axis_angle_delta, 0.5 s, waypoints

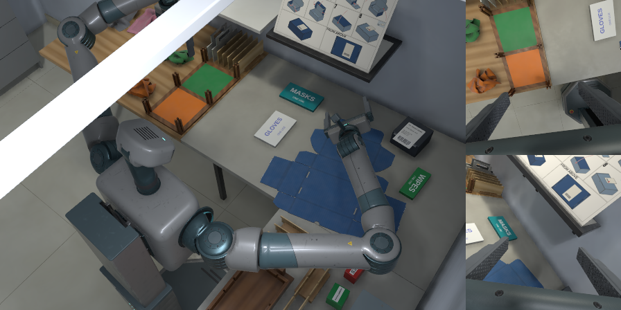R 763 -194 334, 76 54 -36, 65 -62 44, 128. L 565 435 425, 0 0 -100, 0 -100 0, 128. Base. Camera -237 -720 1598, 38 45 -81, 68 -73 -8

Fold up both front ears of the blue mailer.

right position: -2.7 -11.7 -11.2; rotation: -0.04 0.82 -0.58 41.7
left position: 0.0 0.0 0.0; rotation: 0.09 -0.97 -0.22 0.1
base: 0.0 0.0 0.0
